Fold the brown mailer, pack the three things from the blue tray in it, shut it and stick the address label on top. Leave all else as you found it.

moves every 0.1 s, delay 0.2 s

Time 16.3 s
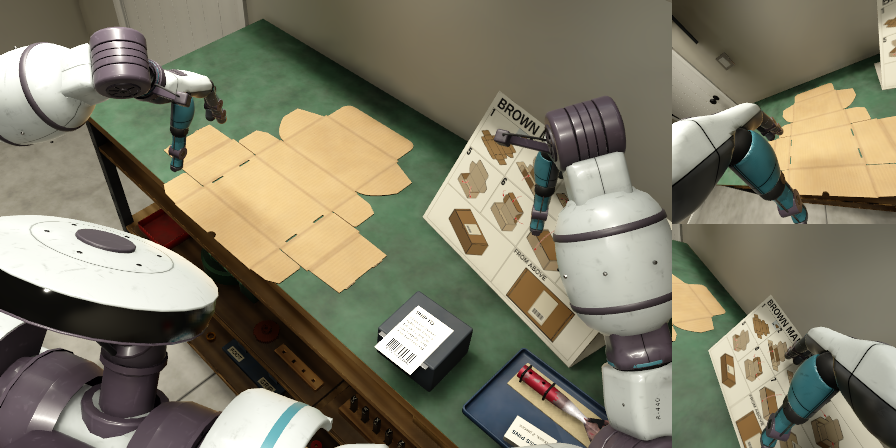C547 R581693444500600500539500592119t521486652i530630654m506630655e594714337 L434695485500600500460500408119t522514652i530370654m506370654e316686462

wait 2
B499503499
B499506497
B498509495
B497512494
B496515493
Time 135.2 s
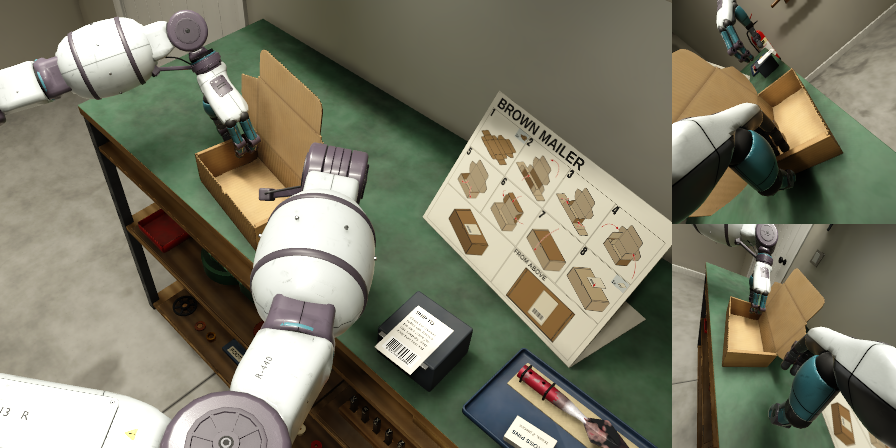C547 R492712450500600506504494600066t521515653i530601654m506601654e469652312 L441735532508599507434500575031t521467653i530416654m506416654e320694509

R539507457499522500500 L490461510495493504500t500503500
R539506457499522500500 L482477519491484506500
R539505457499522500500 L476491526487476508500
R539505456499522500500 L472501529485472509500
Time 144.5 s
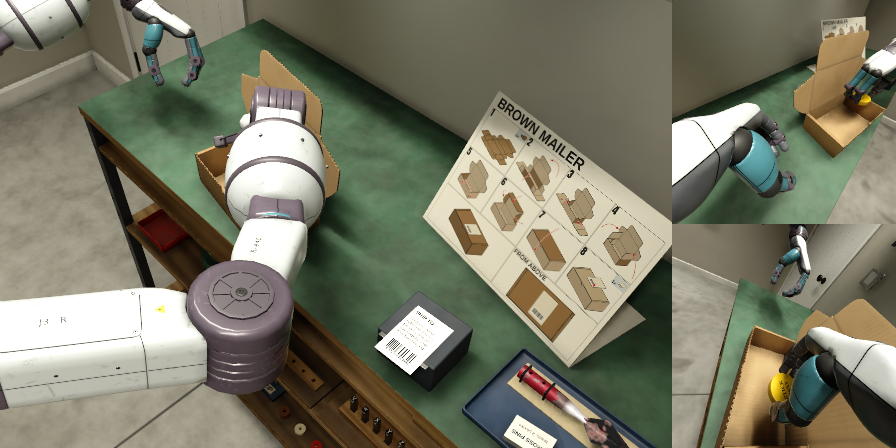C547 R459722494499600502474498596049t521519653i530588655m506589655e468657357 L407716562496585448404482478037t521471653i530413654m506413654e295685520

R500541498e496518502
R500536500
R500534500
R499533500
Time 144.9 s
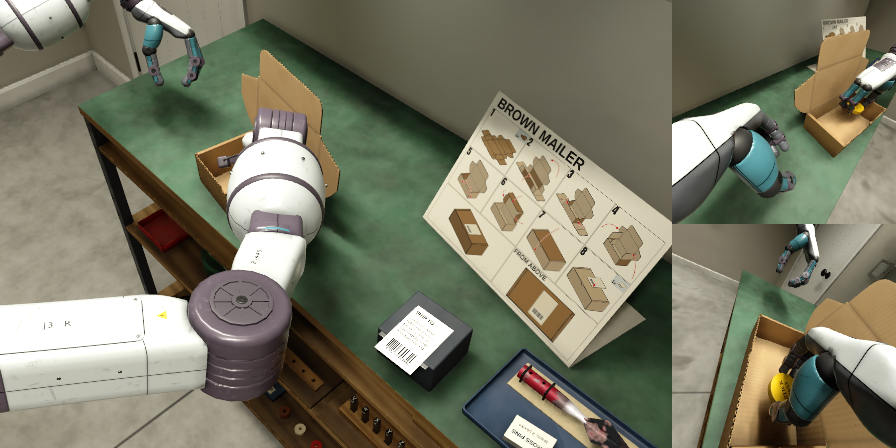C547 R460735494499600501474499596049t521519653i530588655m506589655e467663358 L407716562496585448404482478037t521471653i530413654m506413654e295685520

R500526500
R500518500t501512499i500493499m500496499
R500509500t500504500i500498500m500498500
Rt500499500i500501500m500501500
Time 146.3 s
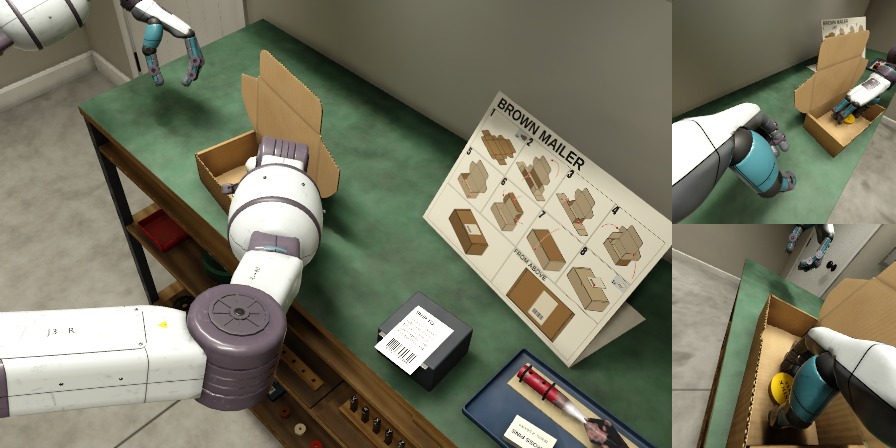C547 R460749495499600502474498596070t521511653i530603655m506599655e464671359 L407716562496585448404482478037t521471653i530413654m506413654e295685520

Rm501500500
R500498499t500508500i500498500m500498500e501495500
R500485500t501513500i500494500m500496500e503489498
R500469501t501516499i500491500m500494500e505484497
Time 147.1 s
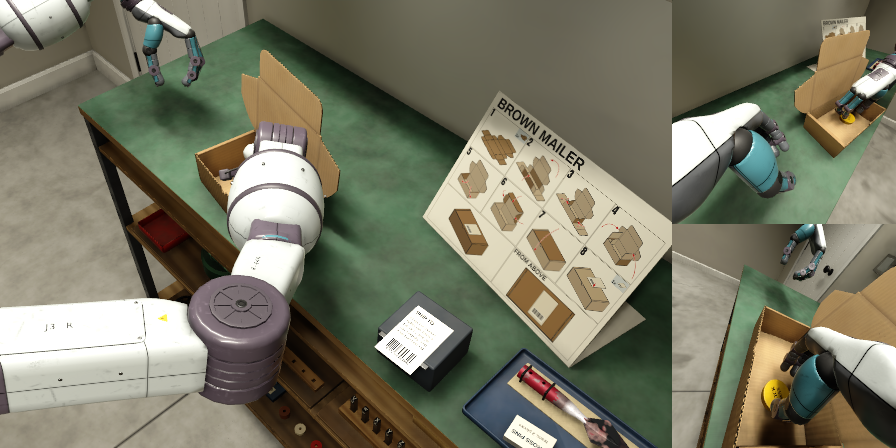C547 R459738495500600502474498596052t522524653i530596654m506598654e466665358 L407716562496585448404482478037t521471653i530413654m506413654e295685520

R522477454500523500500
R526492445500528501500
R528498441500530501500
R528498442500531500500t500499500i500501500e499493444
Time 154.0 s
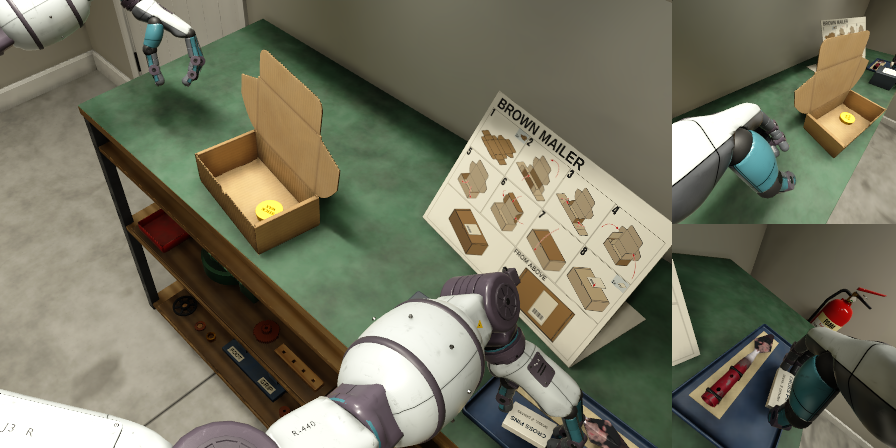C547 R570738370501600499578498437065t521512653i530597655m506599654e468659309 L407716562496585448404482478037t521471653i530413654m506413654e295685520

R464470530500472501500e493486469
R459475535500469501500e492489471
R458484537500467501500e493492476
R458492538501466502500e494495481
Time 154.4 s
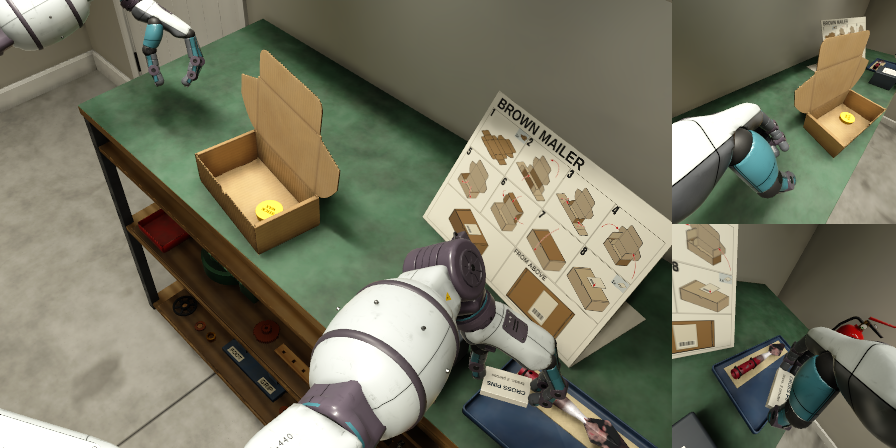C547 R558724381502600499594497466065t521512653i530597655m506599654e466652298 L407716562496585448404482478037t521471653i530413654m506413654e295685520

R458499538501466502500e494497484
R458500538501466501500e495498487
R457501537501466501500e497499492
R457502537501466502500e499500497
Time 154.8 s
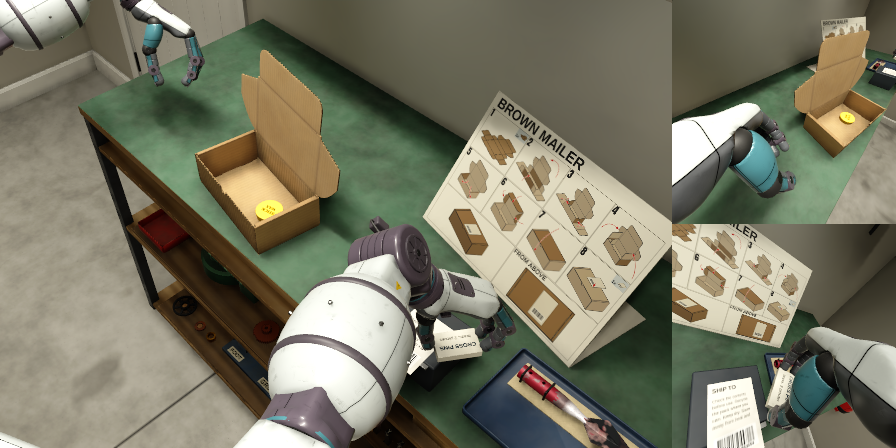C547 R540720397503600499599497515065t521512653i530597655m506599654e463649290 L407716562496585448404482478037t521471653i530413654m506413654e295685520

R458500538501467502500
R457501538501467502500
R457501538501466501500
R458501539501466501500e505500513
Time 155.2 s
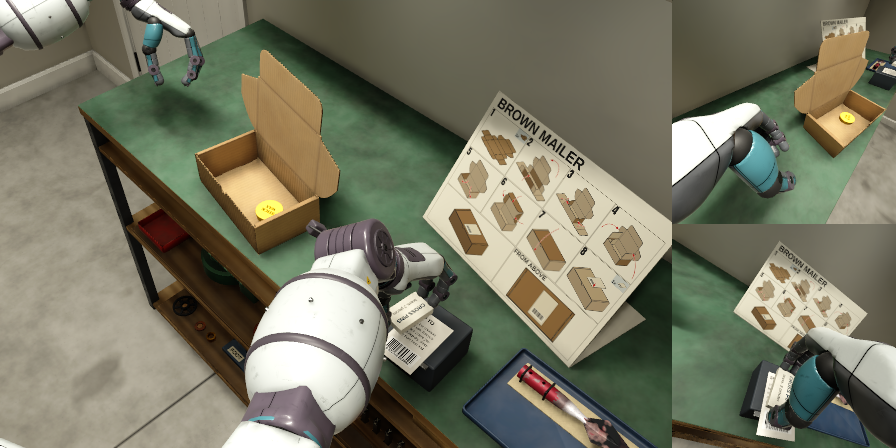C547 R521720412502600500580498560065t521512653i530597655m506599654e463649288 L407716562496585448404482478037t521471653i530413654m506413654e295685520

R458501539501466502500e507499519
R457500540501468502500e508501524
R458501544501473501500e509504530
R459501548500479501500e510506537
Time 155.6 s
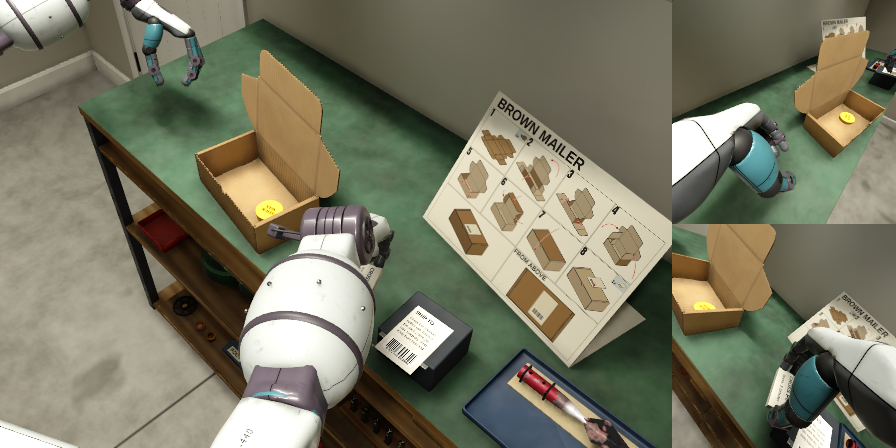C547 R503720429502600501541499591065t521512653i530597655m506599654e465649294 L407716562496585448404482478037t521471653i530413654m506413654e295685520

R462502550500485501500e510506541
R464501551500491501500e508505543
R465501552e507505546
R466500553e505505547
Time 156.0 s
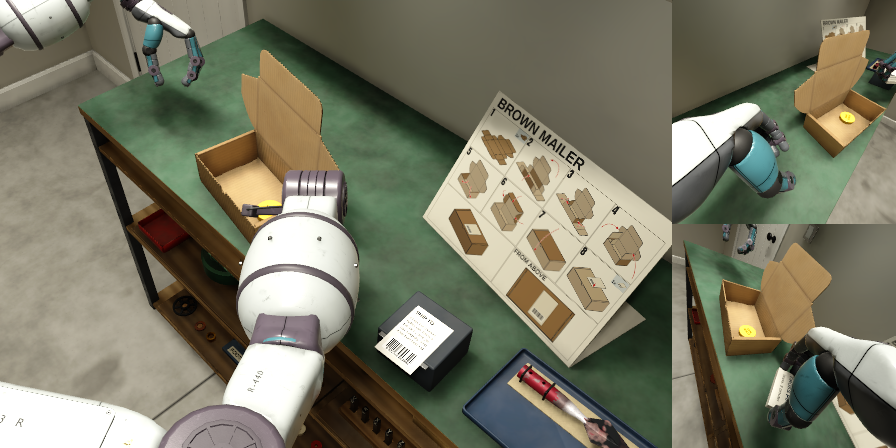C547 R486721449501600501514499599065t521512653i530597655m506599654e469651309 L407716562496585448404482478037t521471653i530413654m506413654e295685520

R466503552e503506548
R467501553501500500500e501504549
R467501552e498504550
R467502552e496505551
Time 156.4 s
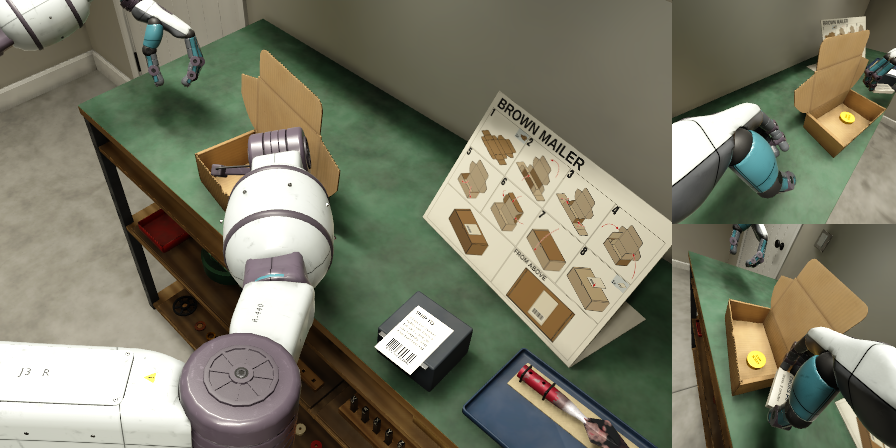C547 R471721472500600501512499599065t521512653i530597655m506599654e471653329 L407716562496585448404482478037t521471653i530413654m506413654e295685520

R468500553e493504552
R467503552e491505553
R467500552e488504553
R469501548e486504549
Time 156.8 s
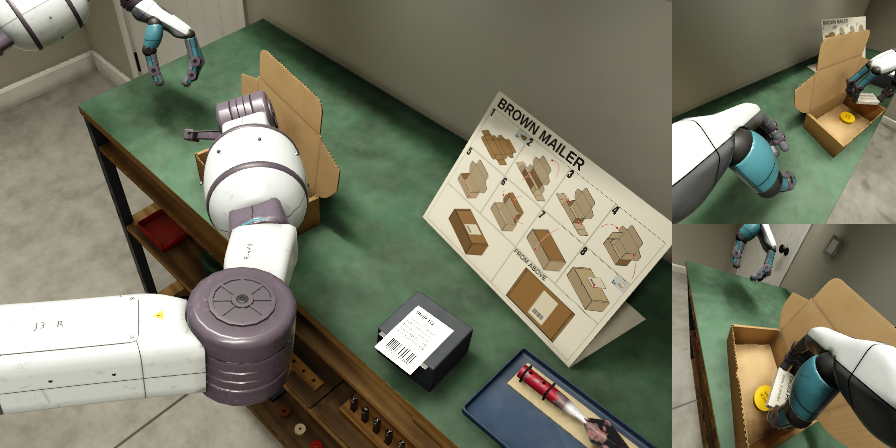C547 R457722494499600501512499599065t521512653i530597655m506599654e469655352 L407716562496585448404482478037t521471653i530413654m506413654e295685520

R480500531e490502530
hold
hold
hold
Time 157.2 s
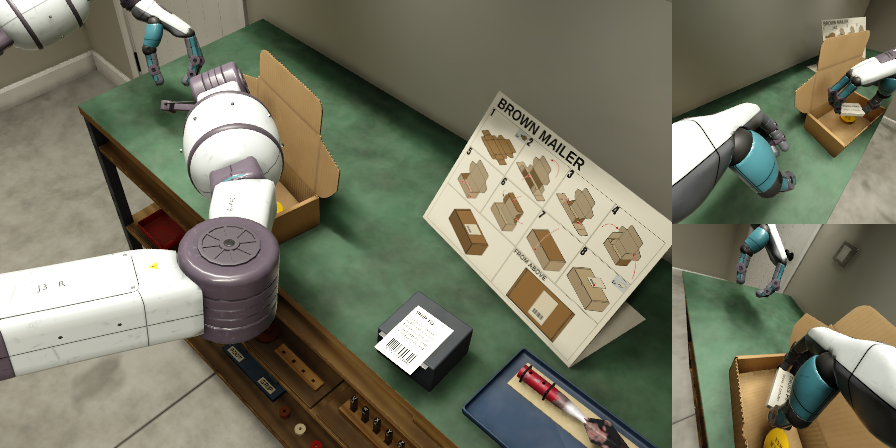C547 R446722511500600501512499599065t521512653i530597655m506599654e464656372 L407716563496585448404482478037t521471653i530413654m506413654e295685520

hold
hold
R499517501
R500533500
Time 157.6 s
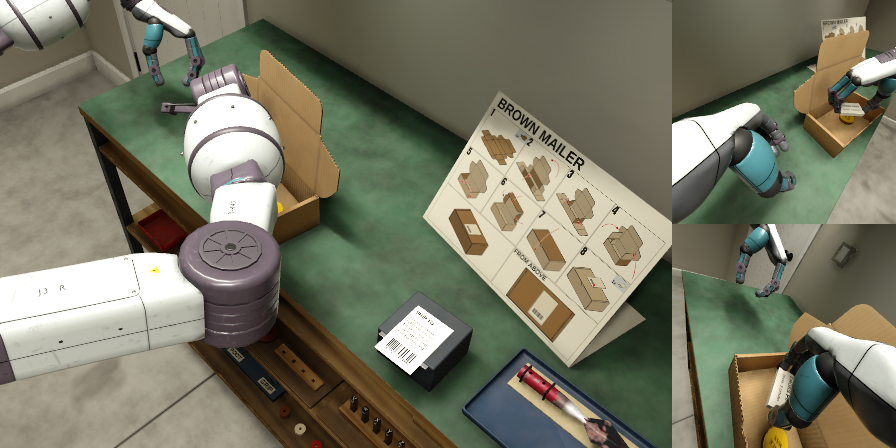C547 R447722510500600501512499599065t521512653i530597655m506599654e464656371 L407716562496585448404482478037t521471653i530413654m506413654e295685520

R500540499e496519502
R501535500e496516502
R500534500e496516502
R499533500e495517502
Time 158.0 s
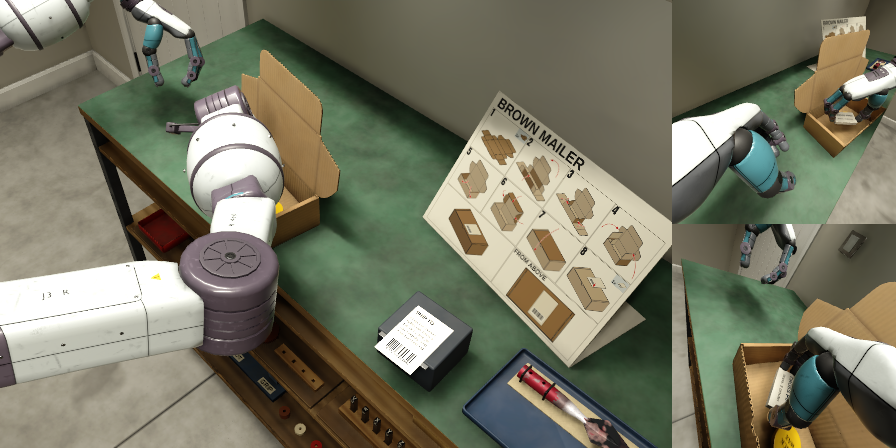C547 R447735511500600501512499599065t521512653i530597655m506599654e463662372 L407716562496585448404482478037t521471653i530413654m506413654e295685520

R499526500e496514501
R500518500t500512499i499493499m500496499e497509501
R500511499t500504500i500498500m500499500
Rt500499500i500501500m500501500
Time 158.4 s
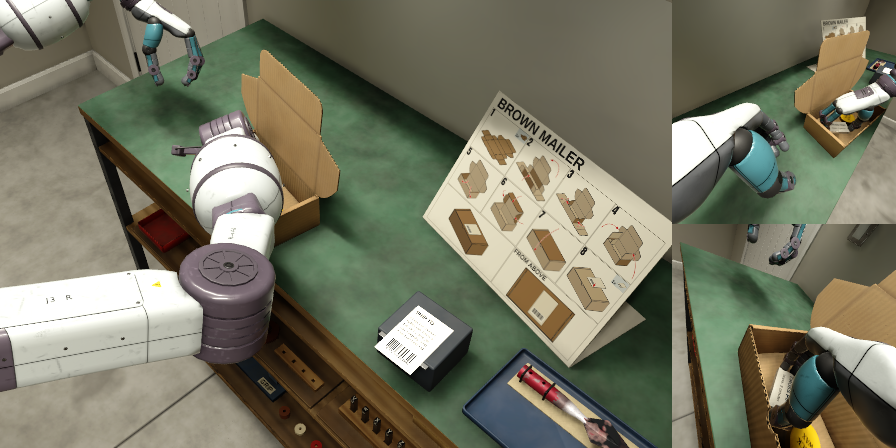C547 R447747511500600501512499599065t521512653i530597655m506599654e461668373 L407716562496585448404482478037t521471653i530413654m506413654e295685520

hold
Rt500499500i500501500m500501500
Rt500499500i500501500m500501500
Rt500497500i500503500m500503500
Rt500494500i500508500m500507500
Rt501494500i500508500
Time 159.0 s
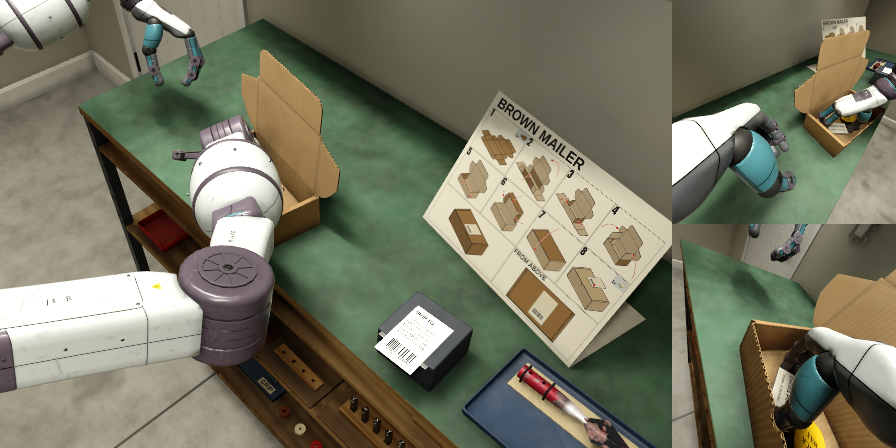C547 R447749511500600501512499599069t521510653i530599655m506601654e460669374 L407716562496585448404482478037t521471653i530413654m506413654e295685520

Rt501494500i500505500
hold
hold
R500498500t500503500
R500485500t500505500i500498500m500499500
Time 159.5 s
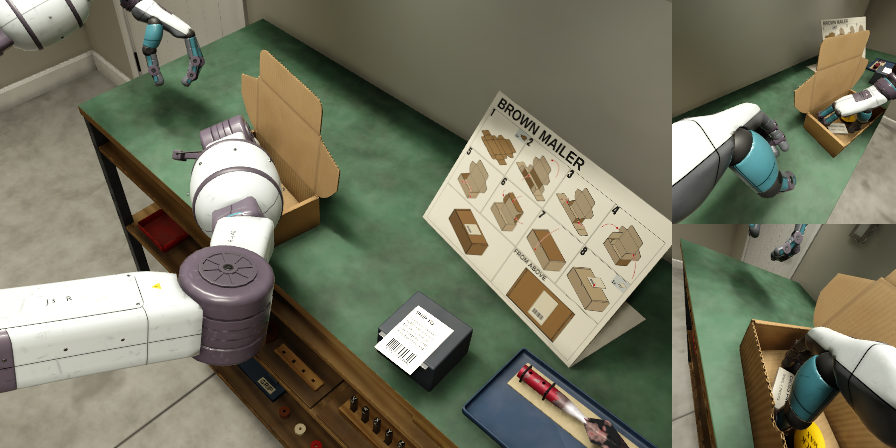C547 R447749511500600501512499599082t521504653i530607655m506607654e460669374 L407716562496585448404482478037t521471653i530413654m506413654e295685520

R500469500t500509500i500495500m500497500
R500454501t500513500i500492500m500496500e507476497
R501449498t499500500i500502500m500501500e508472495
R508451487500502500500t500496500e510473484
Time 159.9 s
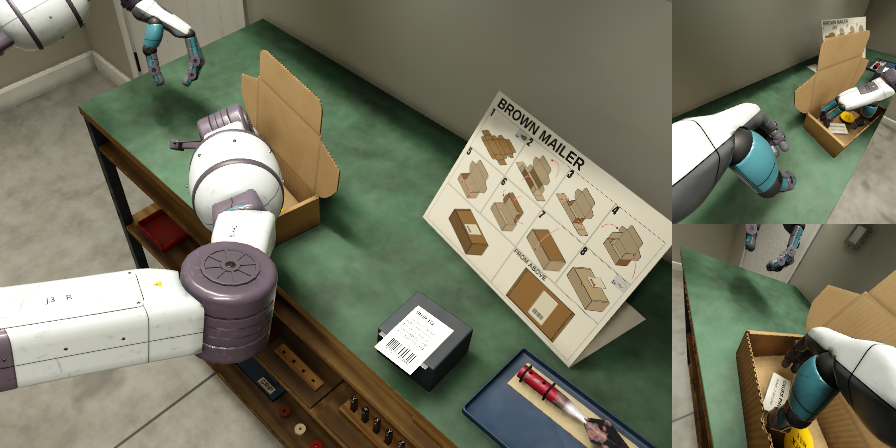C547 R447740510500600502512499599074t522510653i530604655m506605654e461667373 L407716562496585448404482478037t521471653i530413654m506413654e295685520

R517461472500506500500e512479470
R525477457500509500500e514487457
R530492447499510500500e513494449
R532499444499511501500e510497446
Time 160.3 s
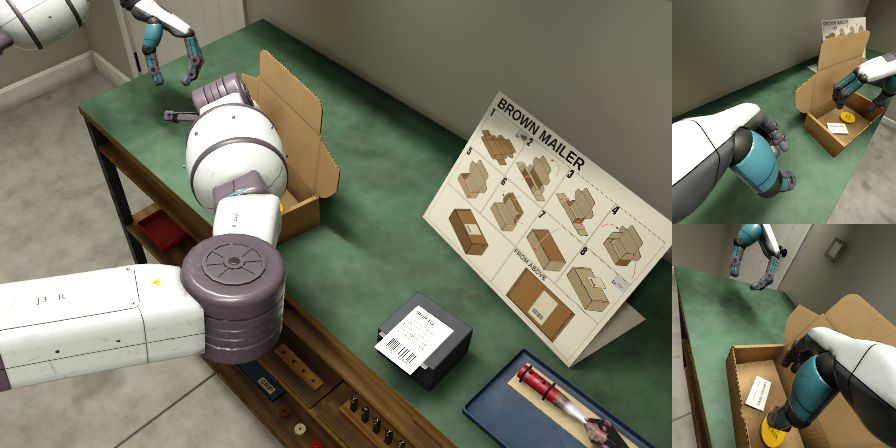C547 R451721503501600502518498598077t521509653i530607655m506607654e466656365 L407716563496585448404482478037t521471653i530413654m506413654e295685520

R532497445500512501500e507496445
R531498445499511500500e504496446
R531500444499511500500e501496447
R533498445500511500500e499494448
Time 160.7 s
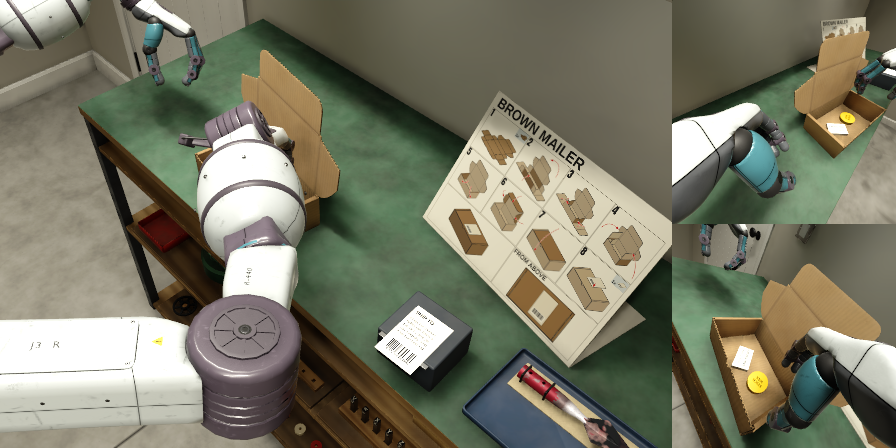C547 R465720479501600502534498594077t521509653i530607655m506607654e470654342 L407716562496585448404482478037t521471653i530413654m506413654e295685520

R534500446499511501500t500502500i500498500m500498500e497495450
R538501449499510500500t500505500i500495500m500495500e495496454
R543499453500508500500t500509500i500491500m500492500e493495458
R546501457500506500500t500511500i500490500m500490500e493495463
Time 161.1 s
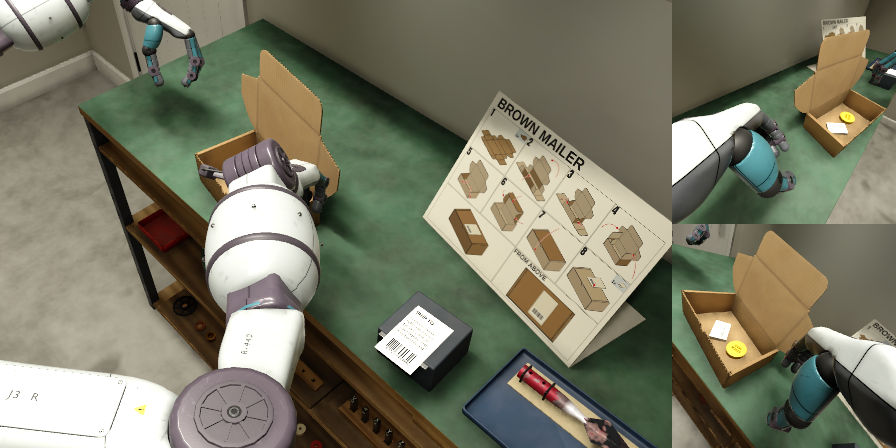C547 R479720455501600502549498587076t522509653i530606655m506606654e470652319 L407716562496585448404482478037t521471653i530413654m506413654e295685520

R549502460500505500500t500511500i500490500m500489500e493496469
R551503462500505499500t500503500i500495500m500495500e493497474
R552501463500505499500t500502500i500496500m500496500e494495478
R552503462500504499500t500498500i500499500m500499500
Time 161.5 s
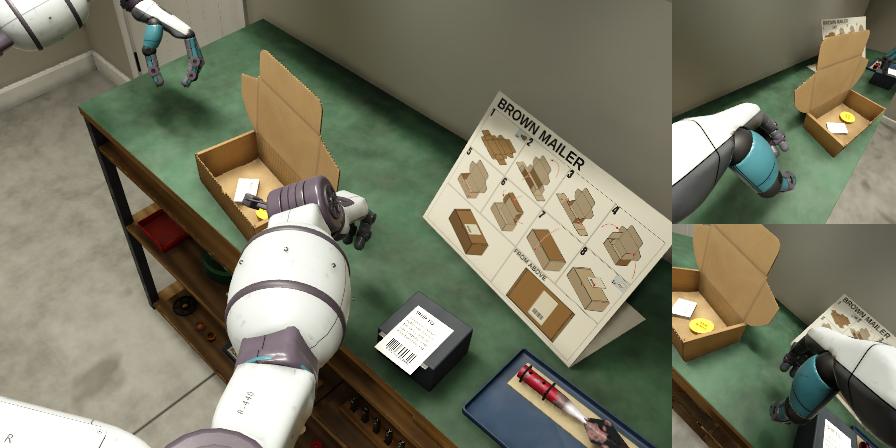C547 R500720437501600502557497582052t522522653i530594655m506594654e467650303 L407716562496585448404482478037t521471653i530413654m506413654e295685520

R552502462500504499500t500503500i500497500m500498500
R552500463501504499500t500501500i500499500
R552501463501505499500t500502500i500499500e496497489
R552502463500505499500t500502500i500501500e497497492
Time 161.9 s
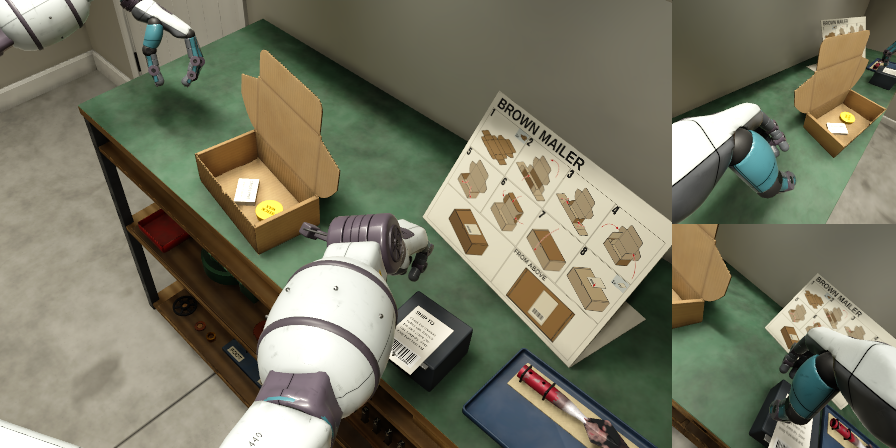C547 R522720421502600503562496578049t522522653i530591655m506592654e465649294 L407716562496585448404482478037t521471653i530413654m506413654e295685520

R551501463500504499500e498499495
R551503462500504499500e498502496
R552502463501505499500m500501500e500502501
R552502463501505499500e501503504
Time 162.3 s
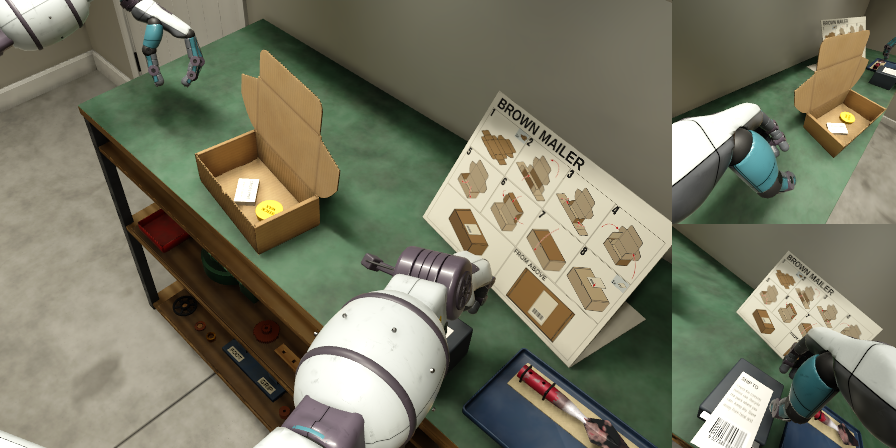C547 R545721405503600503567496574047t522524654i530592655m506591654e463649290 L407716562496585448404482478037t521471653i530413654m506413654e295685520

R552501463500505498500e503504508
R551503463500504498500e504506512
R548502466501504499500e505506516
R530500478500503499500
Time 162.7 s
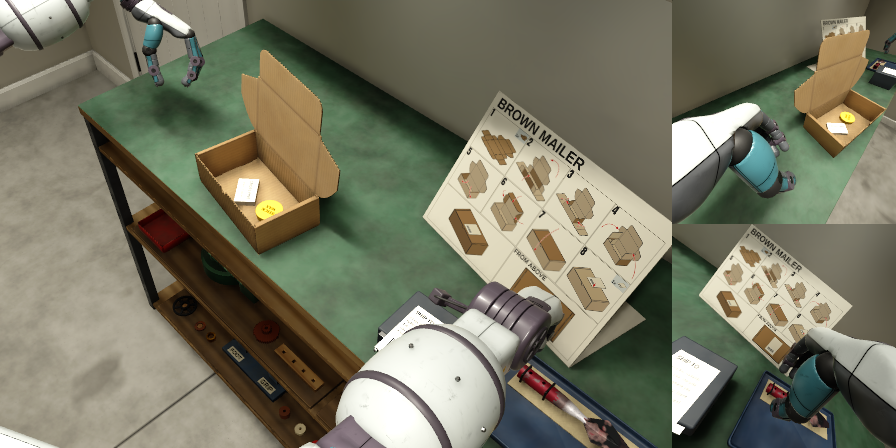C547 R567722389504600504572494570047t522524653i530592655m506592654e464650292 L407716562496585448404482478037t521471653i530413654m506413654e295685520

R510501493
hold
hold
hold
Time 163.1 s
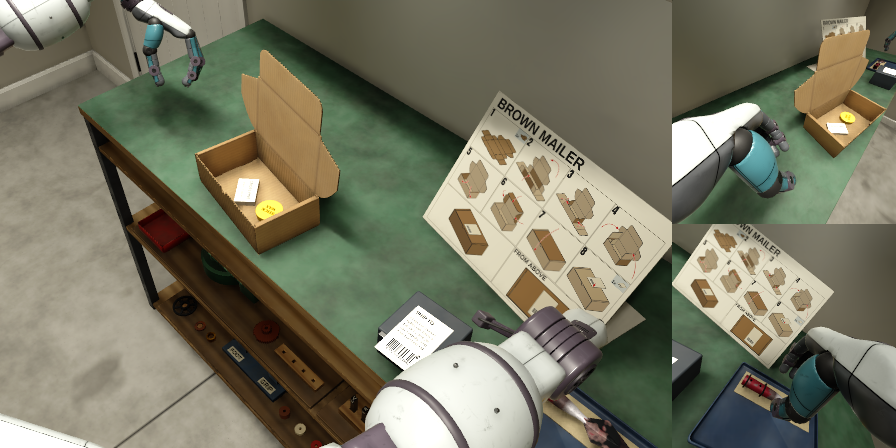C547 R578723381504600505574494567047t522524653i530592655m506592654e465652297 L407716562496585448404482478037t521471653i530413654m506413654e295685520

hold
R504517504
R508532508
R509540510
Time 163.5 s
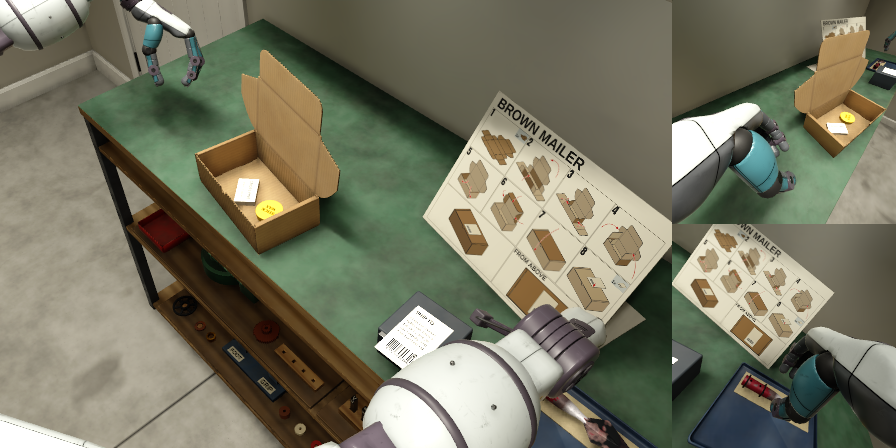C547 R578723381505600504574493567047t522524653i530592655m506592654e465652297 L407716562496585448404482478037t521471653i530413654m506413654e295685520

R509538510
R506532507
R503525503
R501521500e500508509
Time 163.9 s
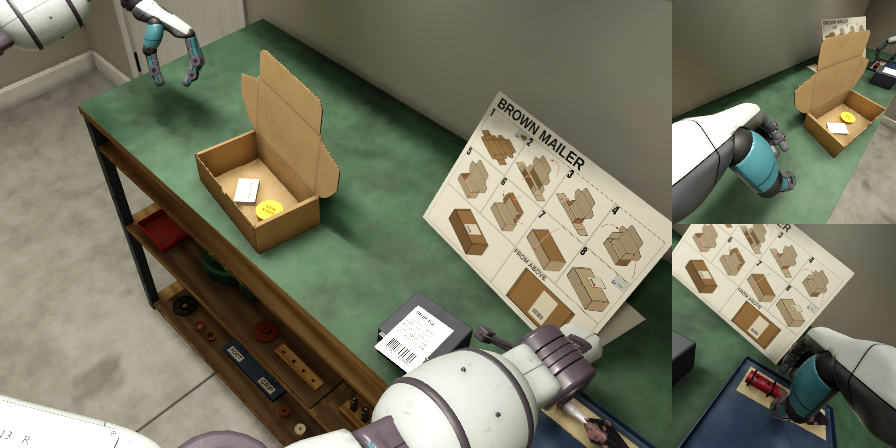C547 R582739386504600504573494568047t522524653i530592655m506592654e467660307 L407716562496585448404482478037t521471653i530413654m506413654e295685520

R500519500
R500512500
hold
hold
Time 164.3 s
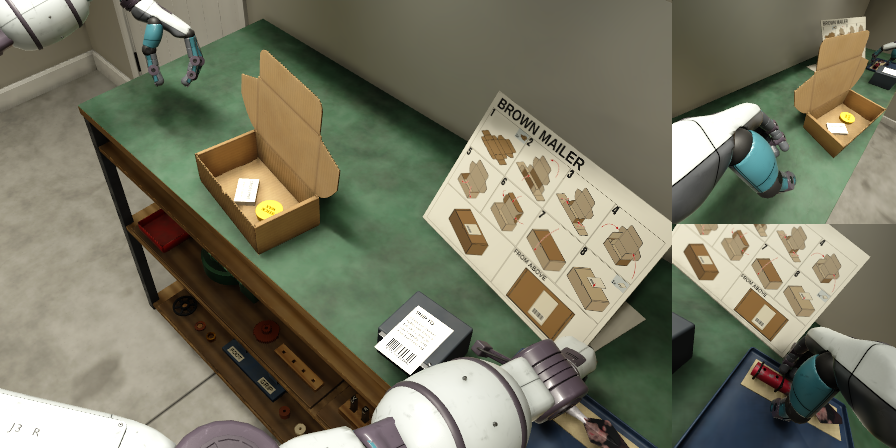C547 R582748386505600504574494567047t522524653i530592655m506592654e467664312 L407716562496585448404482478037t521471653i530413654m506413654e295685520

Rt500502500i500498500m500498500
Rt500506500i500495500m500495500
Ri500495500
Rt500505500i500495500m500495500
Rt500505500i500495500m500495500
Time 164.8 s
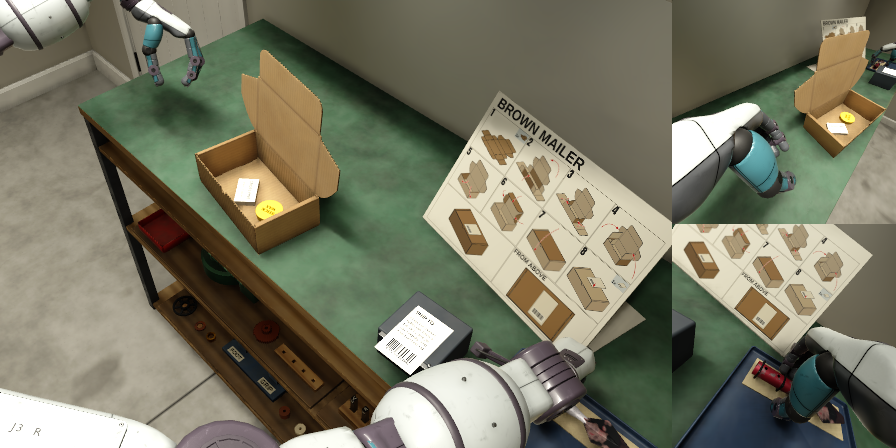C547 R582748386505600504574493567044t522526654i530590655m506590654e467665312 L407716562496585448404482478037t521471653i530413654m506413654e295685520

Ri500495500m500495500
Rt500505500i500495500m500495500
Rt500505500i500495500m500495500
Rt500505500i500499500m500495500
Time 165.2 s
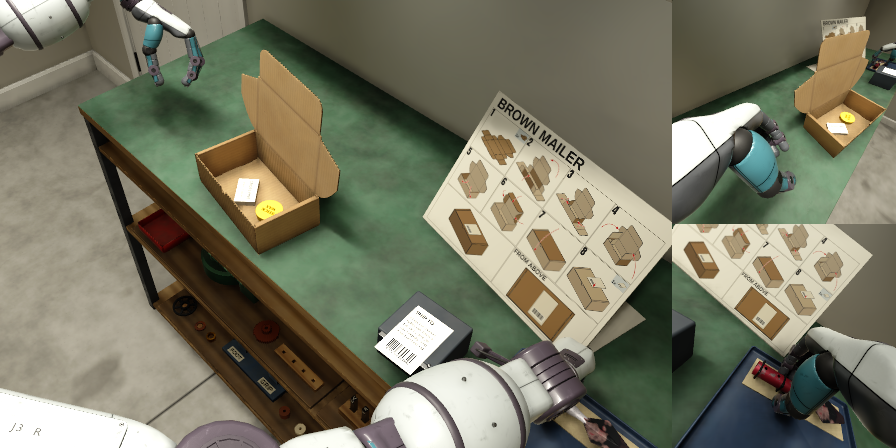C547 R582748386505600504574493567031t522532654i530583655m506584654e467665312 L407716562496585448404482478037t521471653i530413654m506413654e295685520

Rt500505498i500496499m500499499
Rt501514496i500491497m500496498
Rt502523493i499485496m500493497
Rt502526492i499484495m500492497
hold
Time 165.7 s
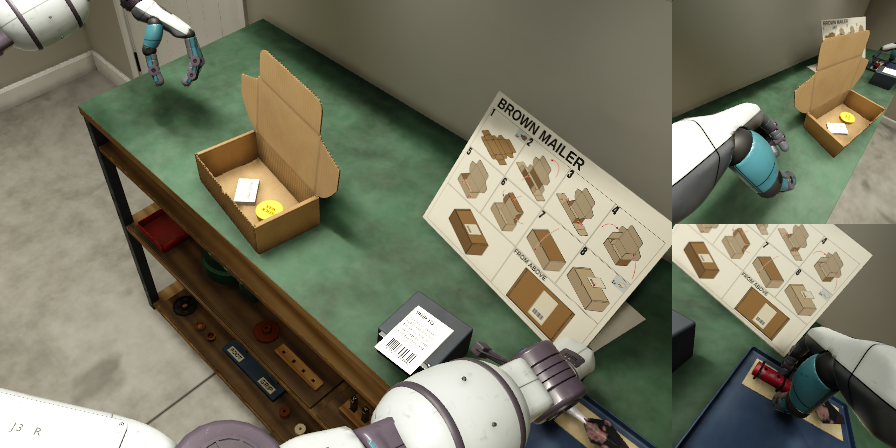C547 R582748386505600504574493567027t522534653i530581655m506581654e467665312 L407716562496585448404482478037t521471653i530413654m506413654e295685520

Rt503527491i500485495m501492497
hold
hold
hold
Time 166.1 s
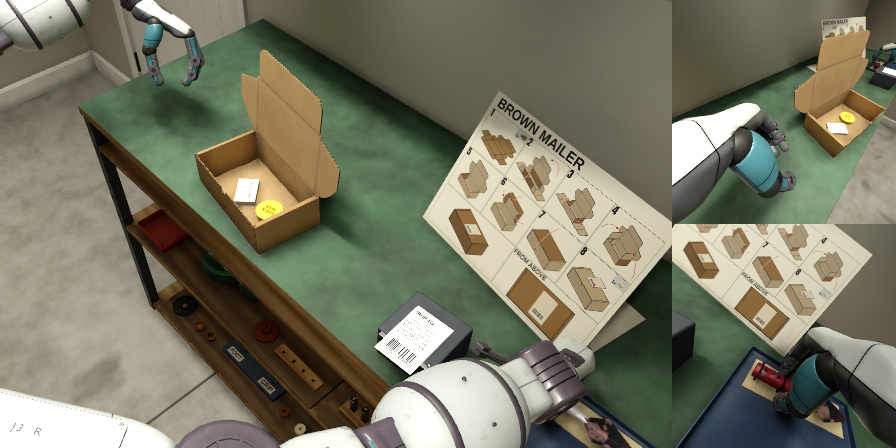C547 R582748386505600504574494567025t521534654i530579654m506580654e467665312 L407716562496585448404482478037t521471653i530413654m506413654e295685520

hold
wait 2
R500488500
R499476500
R497465500t504522493i499487496m500493498
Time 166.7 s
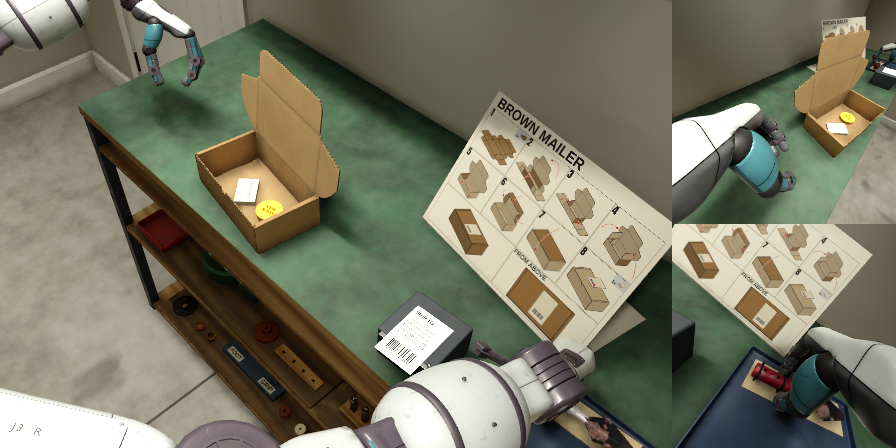C547 R582748386505600504574494567025t520534653i530578654m506580654e467665312 L407716562496585448404482478037t521471653i530413654m506413654e295685520

R492460500
R490454502e499475479
R490456503e498476482
R493472502
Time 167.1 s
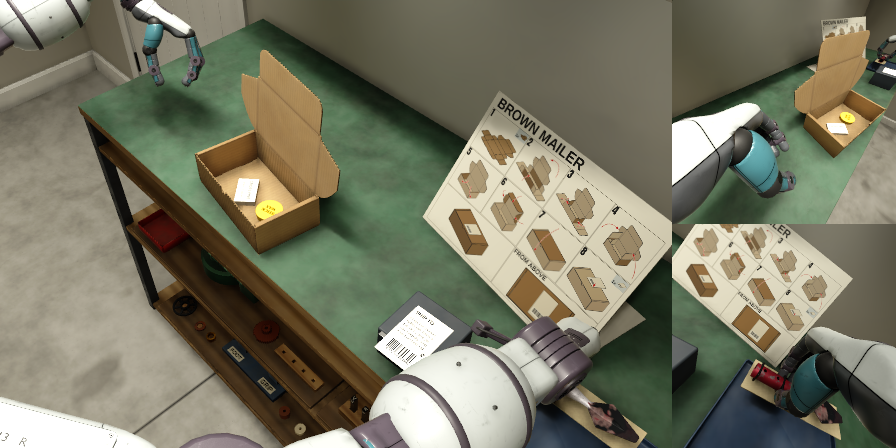C547 R580733386505600504574493567018t522539652i529577654m506578654e467658306 L407716562496585448404482478037t521471653i530413654m506413654e295685520

hold
hold
hold
hold
